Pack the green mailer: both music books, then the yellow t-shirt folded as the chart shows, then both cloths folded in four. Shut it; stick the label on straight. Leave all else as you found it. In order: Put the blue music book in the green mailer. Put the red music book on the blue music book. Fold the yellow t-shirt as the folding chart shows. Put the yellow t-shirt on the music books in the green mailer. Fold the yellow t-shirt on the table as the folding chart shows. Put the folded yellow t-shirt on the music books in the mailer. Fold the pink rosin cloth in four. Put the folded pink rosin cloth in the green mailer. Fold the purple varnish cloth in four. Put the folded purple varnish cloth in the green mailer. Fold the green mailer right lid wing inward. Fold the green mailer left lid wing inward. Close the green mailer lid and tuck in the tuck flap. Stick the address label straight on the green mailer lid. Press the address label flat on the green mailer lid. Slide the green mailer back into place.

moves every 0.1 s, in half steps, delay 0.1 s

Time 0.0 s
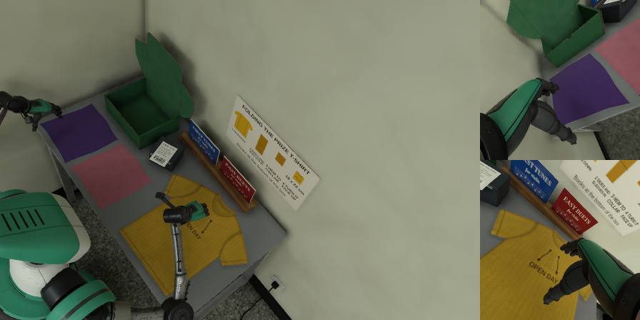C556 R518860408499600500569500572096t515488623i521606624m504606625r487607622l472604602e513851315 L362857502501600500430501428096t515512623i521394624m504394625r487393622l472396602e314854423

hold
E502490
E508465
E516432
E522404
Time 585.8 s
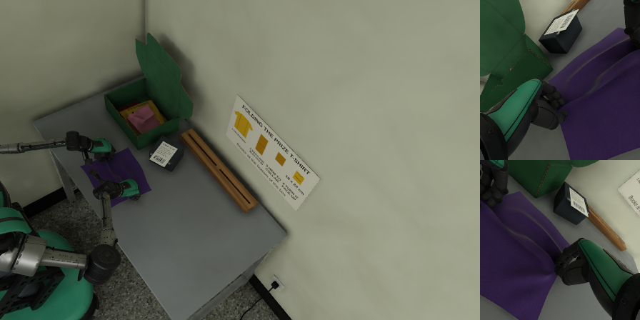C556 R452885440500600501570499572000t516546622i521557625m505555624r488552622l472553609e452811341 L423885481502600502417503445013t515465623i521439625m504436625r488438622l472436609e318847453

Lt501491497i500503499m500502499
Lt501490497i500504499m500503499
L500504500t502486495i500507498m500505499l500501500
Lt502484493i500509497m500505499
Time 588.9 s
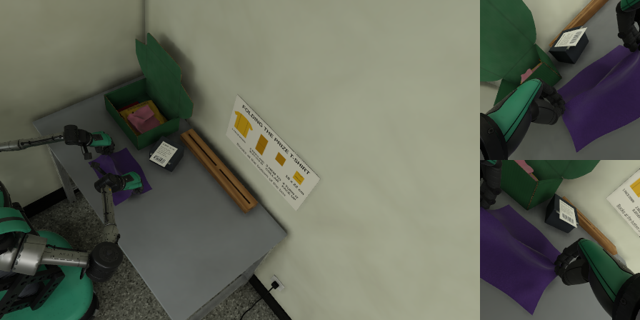C556 R455874443502600503571496571000t515546622i521557625m505555624r488552622l472553609e454807342 L424872481504600504418506444000t516452621i519440626m504444624r488448622l473446609e320846454

hold
hold
Rt504524487
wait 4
L500500500
R503496503 L502496501
R506488505 L506488505
R513476509 L511478509
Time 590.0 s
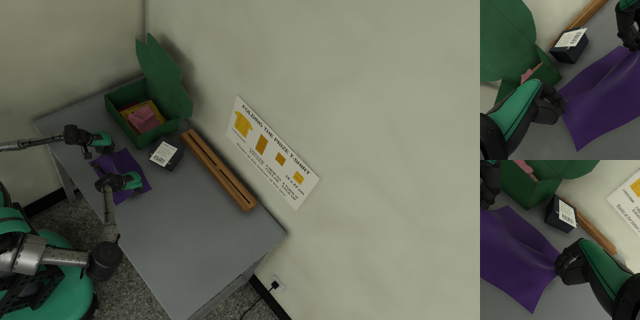C556 R456874443502600503571496571000t516546622i521557625m505555624r488552622l472553609e454807342 L425871482504600504418506444000t516452621i519440626m504444624r488448622l473446609e321846455

R518470513 L512470513
R521466515 L514466515
R521466518 L515466516
R523466519501500498500 L518466518
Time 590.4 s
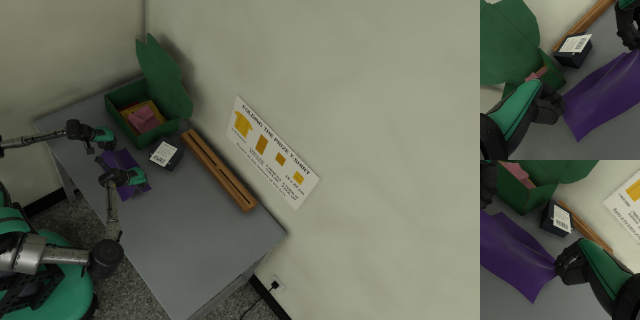C556 R461866447502600503571496571000t516546622i521557625m505555624r488552622l472553609e455804343 L428864485504600504417505444000t516452621i519440626m504444624r488448622l473446609e325844457

R524470521 L521470518501500498500
R526472519501500498500 L524472521
R529472522 L527472523503500497500
R527472523503500497500 L529472525
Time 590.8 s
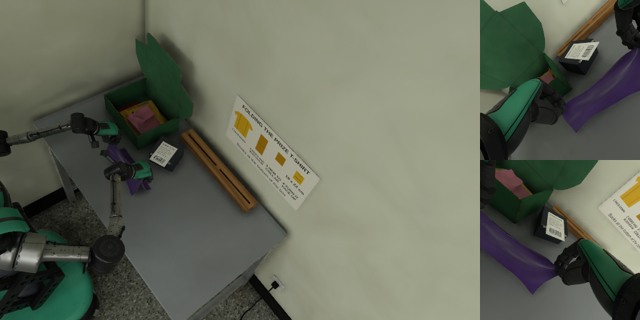C556 R466861451503600504570495571000t516546622i521557625m505555624r488552622l472553609e455802346 L433859489505600504418507444000t516452621i519440626m504444624r488448622l473446609e331841459

R526476522 L527474521503500497500
R524480518503500497500e502486513 L524478518
R520484514 L517484514
R511490509 L511490509501500498500
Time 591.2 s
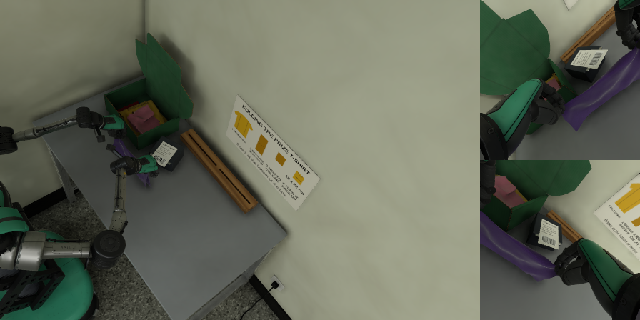C556 R471857455505600505570493571000t516546622i521557625m505555624r488552622l472553609e455800349 L438854493506600506418508444000t516452621i519440626m504444624r488448622l473446609e336838461

R505494504 L505496504
hold
hold
hold
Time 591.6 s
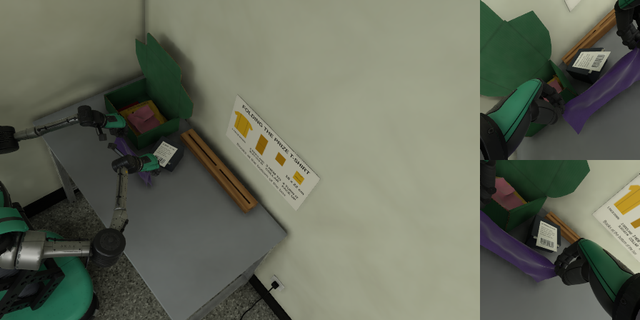C556 R471857456505600506570493571000t516546622i521557625m505555624r488552622l472553609e455799350 L438854494507600506418509444000t516452621i519440626m504444624r488448622l473446609e337838461

hold
hold
hold
R496498499507500495500 L495504496504500493500
R491496498512500489500 L492510494508500488500
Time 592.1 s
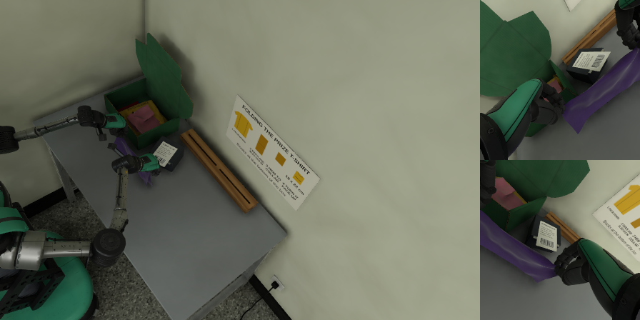C556 R471857456505600506570492571000t516546622i521557625m505555624r488552622l472553609e455800349 L438854494507600506418510444000t516452621i519440626m504444624r488448622l473446609e335839461

R485494493515500486500 L485516490511500483500
R481496492514500483500 L482516487514500480500
R478502486514500483500 L477522481513500482500
R472508481516500485500 L471524475511500483500t503478488
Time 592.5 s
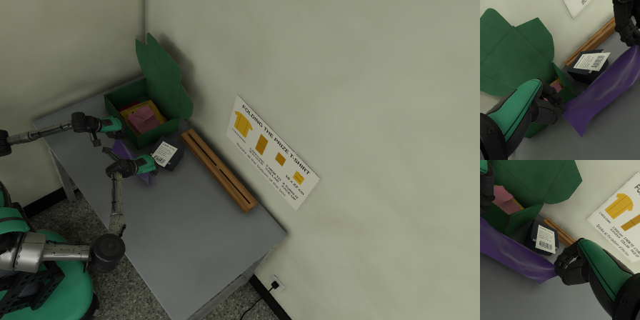C556 R468856455515597516569478569000t516546622i521557625m505555624r488552622l472553609e455803344 L436857492519597515420524445000t516452621i519440626m504444624r488448622l473446609e325844457

R465518470513500488500 L464526469509500484500
R456526465512500489500 L459528465509500487500
R456530465511500491500e492520469 L459530465508502488500l500501500
R459534468508500491500e492518475 L462530468506502490500
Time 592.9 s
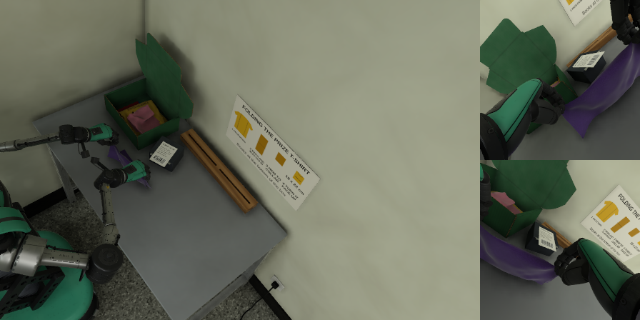C556 R461859449524594525566465566000t516546622i521557625m505555624r488552622l472553609e454807337 L429863485529593521423536447000t516452621i519440626m504444625r488448622l473446609e312849451

R462536470506500492500 L465532473505500491500
R464538472505500494500 L468532476505500494500
R467540471504500495500 L470534477504500495500
R468540473504500495500 L473534477504500495500
